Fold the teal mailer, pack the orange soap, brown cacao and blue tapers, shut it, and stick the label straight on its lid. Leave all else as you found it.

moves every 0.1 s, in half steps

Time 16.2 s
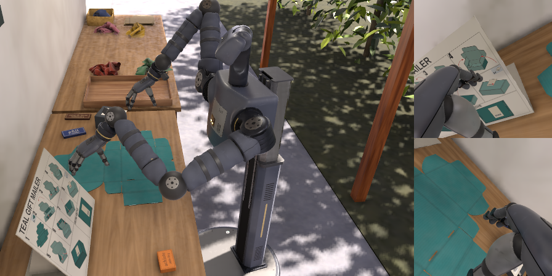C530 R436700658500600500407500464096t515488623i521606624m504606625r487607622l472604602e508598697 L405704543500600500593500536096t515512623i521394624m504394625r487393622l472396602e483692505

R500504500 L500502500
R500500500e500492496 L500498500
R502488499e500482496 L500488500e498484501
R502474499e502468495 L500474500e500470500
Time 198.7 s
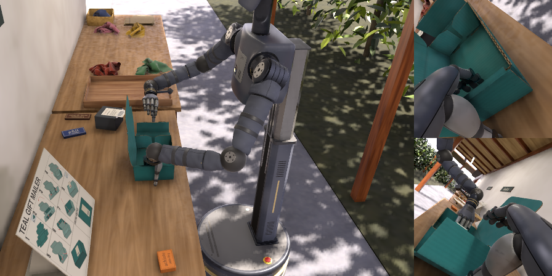C530 R447722672506569428513428432096t515489623i521605624m504605626r488606622l472603603e505682749 L457751595491600500514502401090t515506625i521401625m504400625r488401621l472402606e533691544

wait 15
Lm498492501
hold
hold
hold
hold
hold
hold
Li500500501m498492502
R496508500497500499500
R505526496488500497500
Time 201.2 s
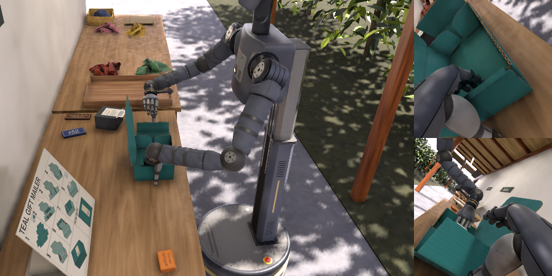C530 R448723672506568427513427433096t515489623i521605624m504605626r488606622l472603603e505683749 L457751595492600500514502401090t515506625i521401626m504400625r488401621l472402606e533691544

R513548490476498495500
R510556482472498495500
R503552477474498496500 Li501499499
R500536471483500497500e495532445
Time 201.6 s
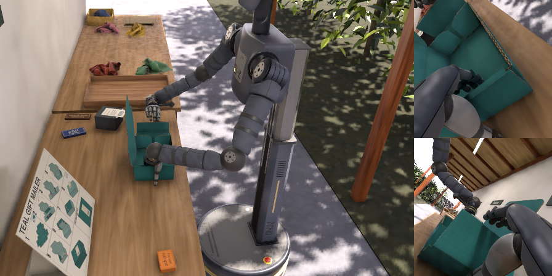C530 R451732667509552415512415449096t515489623i521605624m504605626r488606622l472603603e505691737 L457751595492600500514502401090t515506625i521401626m504401625r488401621l472402606e533691544

R499520470492500497500
R498506472497500499500 Lm498492501
R497492475
R498486477502500499500 Li499500500
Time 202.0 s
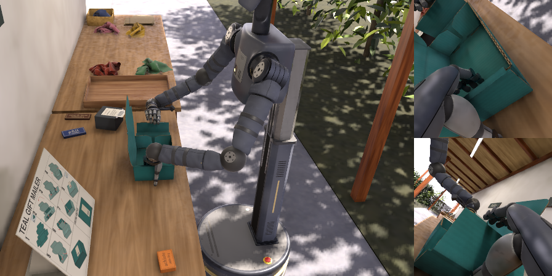C530 R451731661509550414511414451096t515489623i521605624m504605626r488606622l472603603e506694733 L457751595492600500514502401091t515506625i522400625m504400625r488401621l472402606e533691544

R498482477504500498500
R499484474504500500500
R498486472504500500500
R498488472504500500500
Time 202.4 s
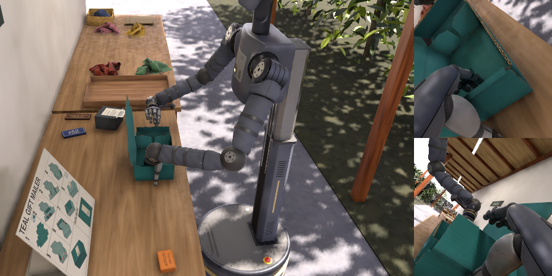C530 R452727655509554416512416447096t515487623i521605624m504605626r488606622l472603603e507694734 L457751595492600500514501401091t515506625i521400625m504400625r488401621l472402606e533691544

R497492475
R497496479503500501500
R497500484504500500500t500503501
hold
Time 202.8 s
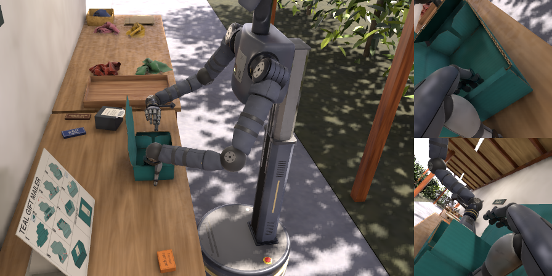C530 R453726651509556418512418445096t515487622i521605624m504605626r488606622l472603603e508694735 L457751595492600500514501401091t515506625i521400625m504400625r488401621l472402606e533691544

hold
Rt501504501
hold
Rt501505501
Rt500505501 Lm498492502
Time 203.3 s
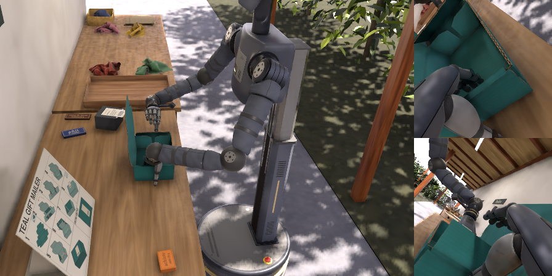C530 R453726652509556418512417445096t515488623i521605624m504605626r488606622l472603603e508694735 L457751595492600500514501401091t515506625i521400625m504400625r488401621l472402606e533691544

hold
hold
R495510498t500507502i500493501m500497499r500497500l500496502
R495514498t500505502i500484501m500489500r500489500l500490505
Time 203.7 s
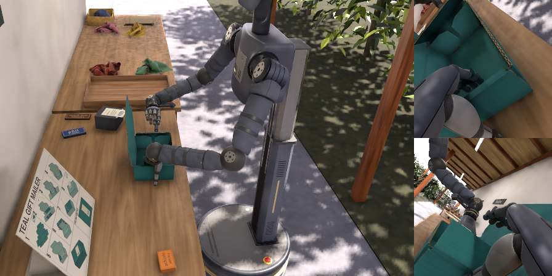C530 R453726652509556418512417445096t515490623i521604624m504605626r488605622l473602603e508694734 L457751595492600500514502401090t515506625i521400625m504401625r488401621l472402606e533691544

R495518498t500504501i500486501m500488500r500489500l500490505
R495520498t500501500i500489500m500488500r500489500
R497518497t500499500i500495500m500490500r500490500l500496501
R497518497t500499500i500497500m500495500r500496500l500496501
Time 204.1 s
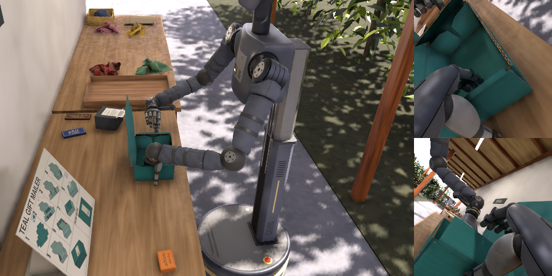C530 R453728651509556418512417445079t515493624i521586625m504589625r488590622l473590609e507695733 L457751595491600500514502401090t515506625i521400625m504401625r488401621l472402606e533691544

R495518498t500505501m500501500r500494500l500495501
R495518498t500511502i500497500m500501500r500495500
R495518498 Lm498491501
R495518498t500507501l500498500
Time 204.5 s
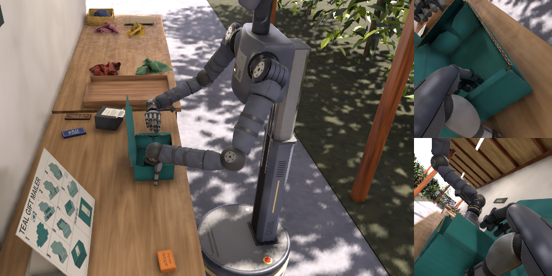C530 R453731651509556418512417445073t515498625i521584625m504588625r488584622l473586610e507695731 L457751595491600500514502401090t515506625i521400625m504401625r488401621l472402606e533691544

R494518496t500504500i500498500m500499500r500498500e496498500
R496518495
Rt500502500i500498500m500498500l499499500
Rt500502500i500498500m500498500r500498500l500498500
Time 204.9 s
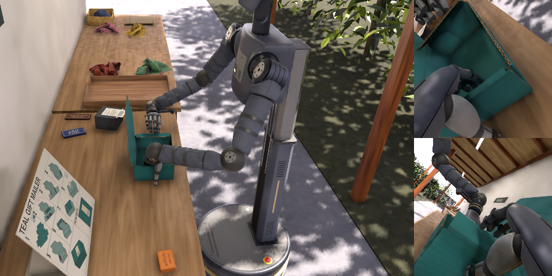C530 R453733651509556418512418445066t515503626i521582625m504587625r488582622l473584610e506695731 L457751595491600500514501401091t515506625i521400625m504401625r488401621l472402606e533691544

Rt501503500m500498500
Ri500498500m500498500
Rt501503500m500498500r500498500l500499500
Rt501504500i500498500m500498500l500498500
Ri500498500m500498500r500498500
Rt500505500i500498500m500498500r500498500l499498500
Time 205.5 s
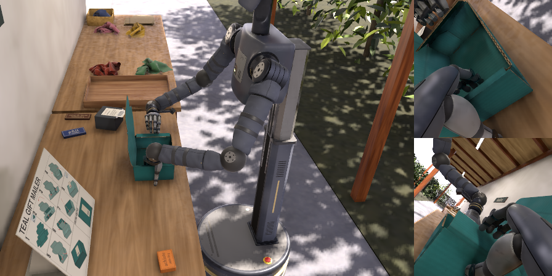C530 R453733651509556418512418445061t515505625i521578625m504583625r488578622l473580610e506695731 L457751595492600500514501401091t515506625i521400625m504401625r488401621l472402606e533691544

R496508495509502500500i500498500m500498500r500498500l499498500
R495510494521502502500r500498500l500498500
R496508491528502503500t501505500i500498500m500498500r499497500l500498500
R494508492530502504500t501505500i500497500m500497500l500498500
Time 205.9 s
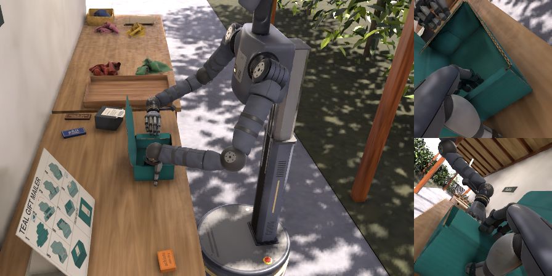C530 R453735650506569428513428432055t515508625i521576625m504581625r487575622l473578610e506693735 L457751595492600500514501401091t515506625i521400625m504400625r488401621l472402606e533691544

R494508492530502504500i500497500r500497499l500497500
R494508492532502503500t500506499i500496499m500497499r500497499l500496500
R494510492536502506500m500497499r500497500
R495512494537502510500t500506500i500496500m500496500r500496500l500496500
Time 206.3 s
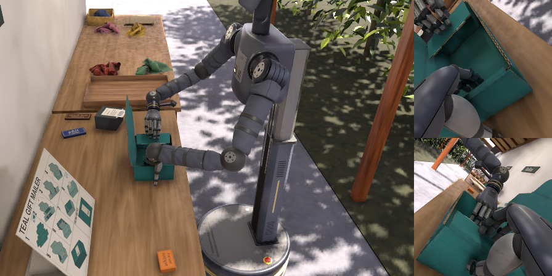C530 R453736649503584445514446417048t515512624i521572625m505577625r487572621l473574610e504688740 L457751595491600500514501401091t515506625i521400625m504400625r488401621l472402606e533691544

R495516494541502512500t500506500i500496500m500495500r500496500l500496500e470462522
R493520494542504516500t500506500i500495500r500496500l500496500e466460517
R491524495540506521500t500506499i500494500m500495500r500495500l500495500
R489526496537506525500t499505499i500494500m500496500r500495500l500496500
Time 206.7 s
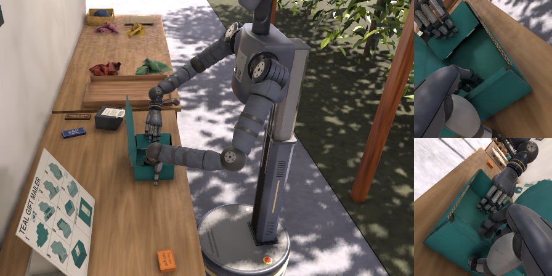C530 R452740649488597477517479404035t515518624i521566625m505571625r487566621l473568610e497681743 L457751595491600500514501401091t515506625i521400625m504400625r488401621l472402606e533691544

R487526499530506528500t499505499i500495499m500496500r500496500l500496500
R485526500521506532500t499505500i500495500m500496500r500496500l500496500
R484526503514506535500t500506500i500496500m500496500l500496500
R482526504510506537500t500506499i500495499m500496499r500497500l500497500
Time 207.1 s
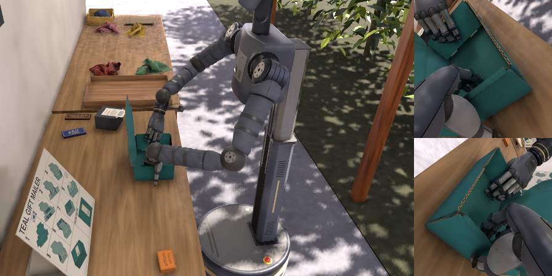C530 R449744649463593492515498401026t515523624i521563625m505566625r487561621l473563610e496680743 L457751595491600500514501401091t515506625i521400625m504400625r488401621l472402606e533691544

R479524503504504538500t500507499i500493499m500496500r500496500l500496500
R478524501498500540500t500507499i500491498m500496500
R477526502496500539500t500508499m500497500r500497500l500497500
R477526502495500533500t500510498i499492498m500497499r500498500l500498500 Lm499493502
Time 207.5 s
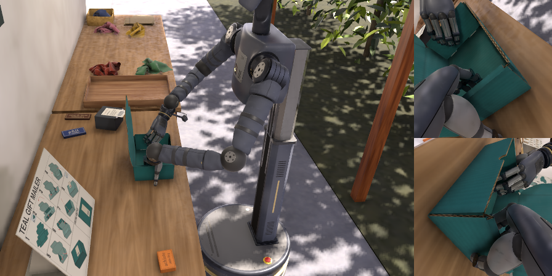C530 R445746649439579491514500401022t514524624i521560625m505561624r487557622l473559610e504686744 L457751595491600500515501401092t515506625i520400625m502398625r488401621l472402606e533691544

R483522501498500521500t501507499i499495499m500498500r500498500 Li501501501m500494502
Rt501505499i500496499m499500500 Lm501495502
R487514501t501503500i500497500 Lm501496502
Rt500502500 Li500502500m502496502
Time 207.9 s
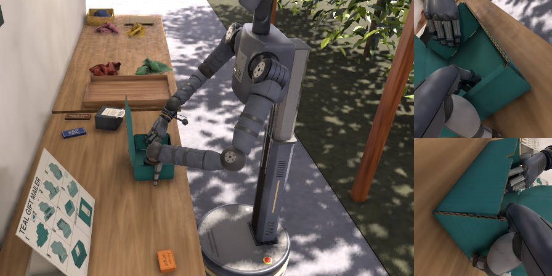C530 R444747649434574491514500401022t515523624i521560626m504561624r487556622l473558610e508689743 L457751595491600500515501401092t515506625i521400626m503398625r488401621l472402606e533691544

R487512501t500503500 Lm502497502
R481508502502496499500t501512497i500492497m500498499 Lm502497502
R473506503502494499500t502521495i499487496m501496499 Lm502498502
R475506507t501521494i499487495 Li500501500
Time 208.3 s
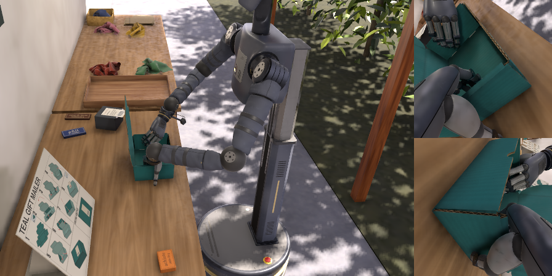C530 R443747649434575489516500401019t515525624i521560625m504559624r487556622l473558610e505687743 L456751595491600500515502401092t515506625i521401625m503398625r488401621l472402606e533691544

R482506508t501522494i499485495m500496499r500498500l500498500 Lm502499502
R489502509t502522494i499483494m500495499r500497500l500497500 Lm502501502
R491500509t503521493i499482493m500493498r501496498l500497500 Lm503502502
R490498507t503521493i498480492m500492497r501494497l500496500 Lm503503502
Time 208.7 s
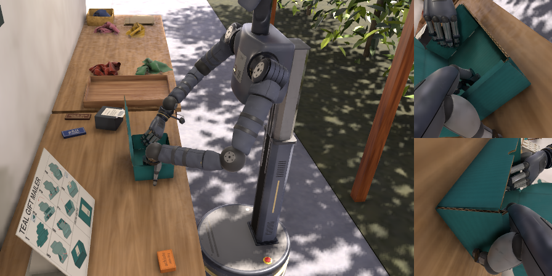C530 R441747651435575489517500401011t515531623i522558626m504557624r487555622l473555610e504685744 L456751595491600500515502401093t515506625i521400625m503396625r488401621l472402606e533691544

R491496509t503522493i498479492m500491497 Lm503504502
R491494509t503523492 Lm503505502
R492492506t503525491i499479491m501491496l500498500 Lm503507502
Lm503509502
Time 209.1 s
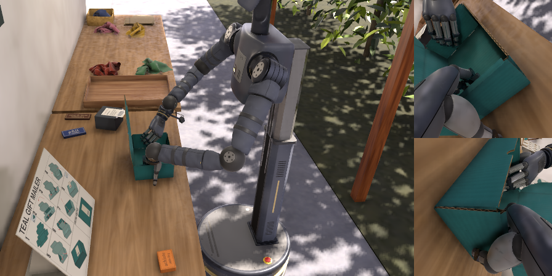C530 R441747652435575489517500401009t516531624i523556626m504555624r488554621l472552610e504684745 L456751596491600501515502401094t515506625i521399625m503394625r488401621l472402606e533691545

R492494501 Li500503501m503510502
Lm503512502
Li500504501m503513502
Ri496479491m500491496l501498499 Lm503514502
Lm503515502
R492496501498500501500 Lm503516502
R493496503493500499500 Li500504501m503516502
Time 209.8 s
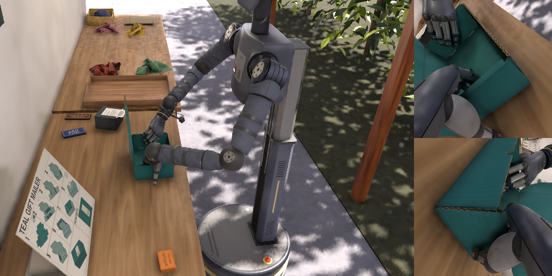C530 R441747652435575489517500401009t516531624i524555626m503555624r488554621l473552609e503684745 L456751596492600501515502401093t515506625i521400625m504396625r488401621l472402606e533691545

R494496505486500498500 Lm502517502
R493496503481502497500
R491496504481502497500 Lm502517502
R491496504481502497500m501491495l502496498
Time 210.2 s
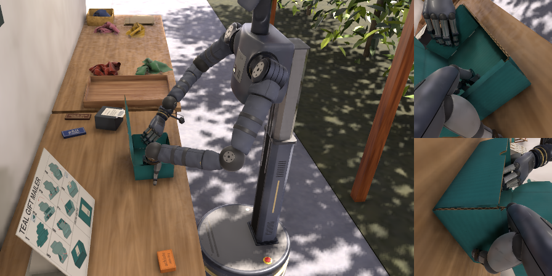C530 R441747652437575480517489402009t515531624i523554626m503555625r487555621l473554610e501681747 L456751596492600501515502401091t515506625i521401626m504398625r488401621l472402606e533691545

R491496504484502498500 Lm502517501
hold
R491498504494502501500 Lm501517501
R491496504496502500500 Li500502500
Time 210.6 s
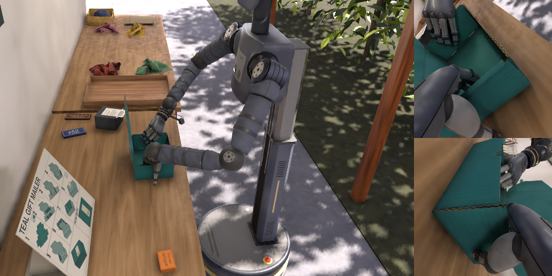C530 R441747652438574476517483403009t514530624i523553626m503555625r487556622l473556610e499678748 L456751596492600501515502401090t515506625i521401626m505400625r488401621l472402606e533691545

hold
hold
R490500502505502491500t503523492i496484492l501495498 Li501502501
R490502502513500481500t503518495i497486494m501492496r501495498 Lm501515502
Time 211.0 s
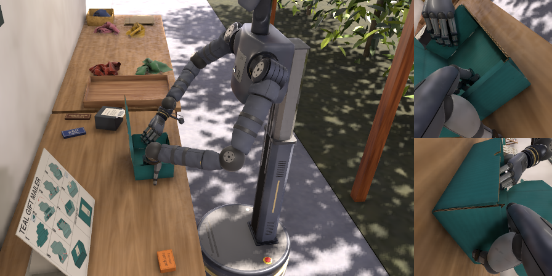C530 R441747652440576477517484403009t514530624i521553625m503555624r487555622l473556610e497677748 L456751596492600501515502401090t515506625i520401625m505401625r488401621l472402606e533691545

R489506500517498475500t503515496i499489495m501493496
R490512502521498473500t503513496i500491496m501494496r501497499l500498499 Li502502501
R493516503523500472500t502513497m501496497 Lm501515502
R493518503522500470500t501511497m501497498r500499500l499500500 Li502501500
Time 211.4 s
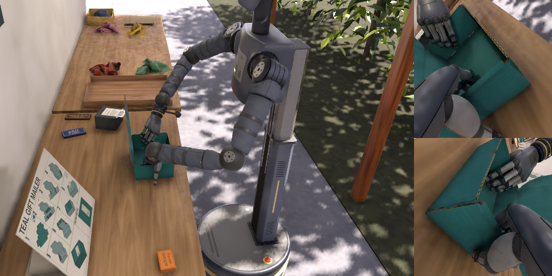C530 R441747652454588488517495402008t514530624i520553625m504553623r488554621l474553609e487669744 L456751596491600500515502401090t515506625i520402626m505401625r488401621l472402606e533691545

R495522502522498470500t502510498i500493497m501497499 Lm500515502
R495522502521496473500t502509498m500498500l499501500
R497520503514498483500t503508498i500494498
hold
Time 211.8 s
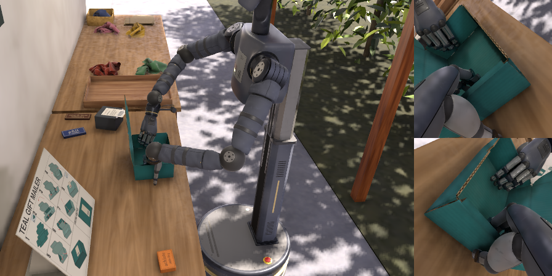C530 R441748652469595499519505402008t514530624i521553625m504553623r488553621l473554609e481666738 L456751596491600501515502401089t515506625i521401625m504401625r488401621l472402606e533691545

Li502500500m501514502
Rl500501500
Rt503510498i500492497r500499499
Rt504519494i499487495m501495498r500498499
Rt505526491i499484493m501493497r500497499 Lm501513502
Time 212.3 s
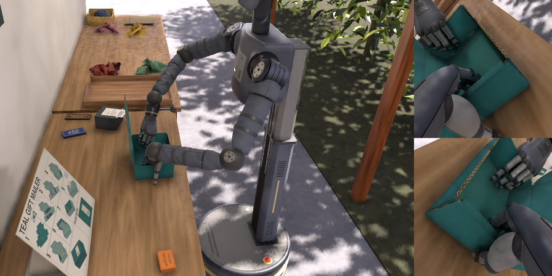C530 R441749652469595499519505402007t514531624i521552625m504553623r488553621l473555609e480666738 L456751596491600501515502401090t515506625i522401625m504401625r488401621l472402606e533691545

hold
R500516504500500496500t505526490i499484492m500493497 Li500500501
R501514506495496494500i497483492r500497499
R501512508489494494500
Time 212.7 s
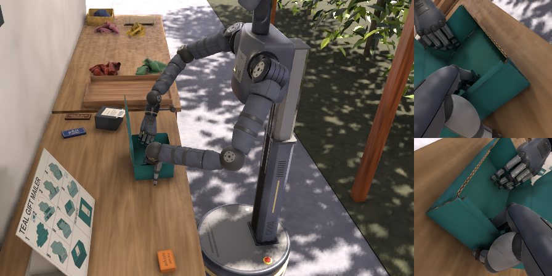C530 R441749652471596497520503402004t514533623i520551625m505552623r488552621l473555609e481666738 L456751596491600501515502401090t515506625i522401626m504401625r488401621l472402606e533691545

R500512509484494494500i500483493 Li499500499
R500510509484496494500
R499510507487496495500
R496510506490498498500t506524491m500491495r501495498 Lm501512503
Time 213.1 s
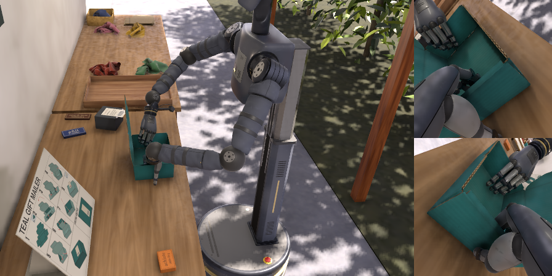C530 R441748652473595485523491403003t513534623i517552625m504552624r487553621l473555609e485670741 L456751596491600501515502401090t515506625i521401625m504401625r488401621l472402606e533691545

R496508506495500498500
hold
R495508504499500498500
hold
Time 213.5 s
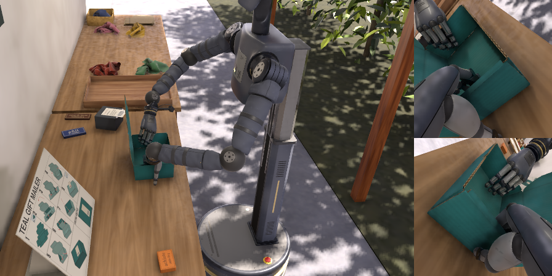C530 R441748653474595482524489404003t513534623i517552625m503553624r487553621l473555609e486671741 L456751596491600501515502401090t515506625i521401625m504401625r488401621l472402606e533691545

hold
R499508503503502516500t507521493i502484492l499500500
R501506502505504531500t506517495i502485494m502492496
R503504501504506533500t505514496i500486494r501495498 Lm501512502
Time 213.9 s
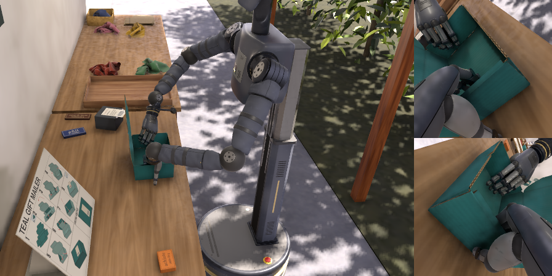C530 R441748652463591484524493403004t515533624i522552626m504552624r487553621l472555609e486669743 L456751596491600501515502401090t515506625i521401625m504401625r488401621l472402606e533691545

R505506502502506530500t503513496i497487494m501493496r501496498
R503506501501504530500t503512497i499488495l501500500e546538519
R503508503500504533500i498489495m500494497
R502510505497504532500i500490496m500495497r500498499
